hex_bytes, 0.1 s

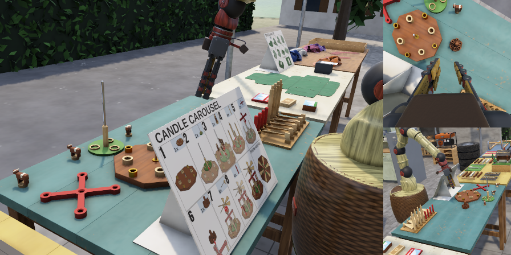R 52 291 1049, -25 97 1, 1 -1 100, 40. Base. Camera 500, 2 38 93, 100 -5 0

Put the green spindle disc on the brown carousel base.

9017E789381B85C7C4B21800800800
